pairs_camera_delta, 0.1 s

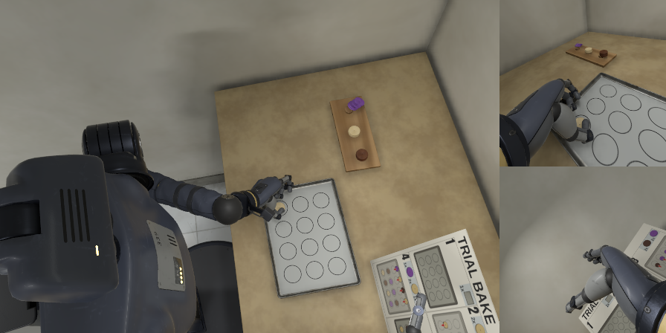R 331 256 636, 60 -80 6, 74 52 -43, 96, tips 15 -12 123, 21 106 124, 4 106 125, -13 107 122, -28 104 102. L 106 99 1103, 56 44 70, -37 89 -26, 29, tips 16 -16 107, 16 -78 108, 6 -43 74, -10 -40 66, -21 -39 59. Camera 1091, -12 -38 -92

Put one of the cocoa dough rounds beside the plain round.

R: position x=+0 y=+0 z=+0 | L: position x=+28 y=-21 z=-7 rotation rx=-3.6 ry=+7.6 rz=+0.6 grip=+1 thumb thumb_x=+0 thumb_y=+1 thumb_z=+0 index index_x=+0 index_y=+0 index_z=+0 middle middle_x=+0 middle_y=+0 middle_z=+0 ring ring_x=+0 ring_y=+0 ring_z=+0 little little_x=+0 little_y=+0 little_z=-1
